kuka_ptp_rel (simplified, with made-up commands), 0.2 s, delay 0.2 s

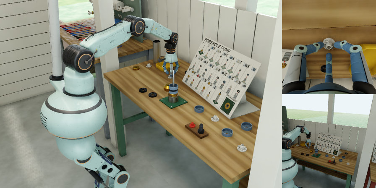R joints -13 65 49 -2 58 -43, 639 153 32, 0 0 -100, 54 84 0, 33, tips 0 -25 146, 21 12 146, -22 12 146. Torso joints 274. Base. Camera -421 -1302 880, 43 76 -49, 86 -52 -6

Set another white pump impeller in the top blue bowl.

PTP_REL {A1 -0.06, A2 0.11, A3 -0.17, A4 -0.02, A5 0.06, A6 0.06}
GRIP(23.7)
SET_thumb({thumb_x 0.0, thumb_y -3.7, thumb_z 1.0})
SET_index({index_x 3.3, index_y 2.9, index_z 1.0})
SET_middle({middle_x -4.4, middle_y 2.1, middle_z 1.0})
